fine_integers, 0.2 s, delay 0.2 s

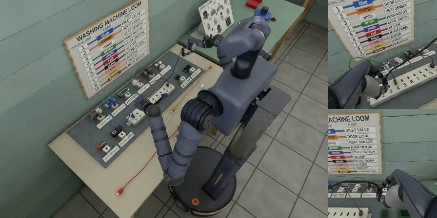R 501 -226 263, 26 61 -74, 96 -21 17, 6, tips 14 32 124, 16 60 125, 6 45 63, -10 43 56, -22 42 51. L 435 172 162, 23 -38 -90, -97 -7 -22, 5, tips 15 -32 124, 16 -61 126, 6 -45 63, -10 -43 56, -22 -42 50. Base. Camera -162 676 1194, 39 -43 -81, -72 -70 3
50051,-22553,26275,-20244,-17437,-9166,559,1417,3200,12416,1596,6050,12515,645,4468,6304,-1027,4324,5592,-2224,4217,5058,43506,17203,16202,21147,-20653,6694,538,1533,-3225,12440,1582,-6055,12646,629,-4473,6294,-999,-4320,5582,-2183,-4164,5046,0,0,0

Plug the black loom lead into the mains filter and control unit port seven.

57287,-23627,25103,-19574,-17734,-8432,0,1617,4199,12116,1703,5257,12266,638,4473,6370,-1038,4343,5578,-2192,4217,5048,44768,12283,15610,20665,-19753,6703,0,1635,-4177,12202,1724,-5021,12351,625,-4483,6299,-1011,-4345,5571,-2115,-4083,5108,0,0,0
